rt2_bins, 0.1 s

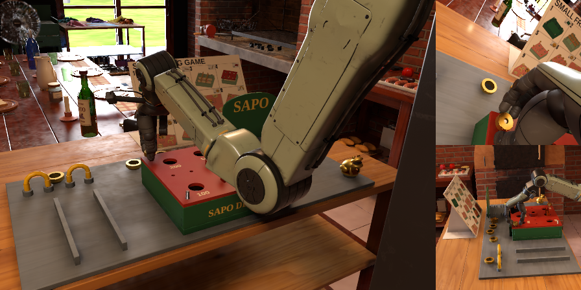R 631 207 114, 0 -1 -100, 100 -8 0, 30, tips 19 30 148, 31 78 150, 8 79 150, -14 51 68. Base. Camera -285 308 522, 88 -27 -39, -28 -96 3

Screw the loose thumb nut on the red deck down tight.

0 128 128 128 128 128 155 188 128 128 128 128 128 128 128 128 128 128 127 130 128 128 128
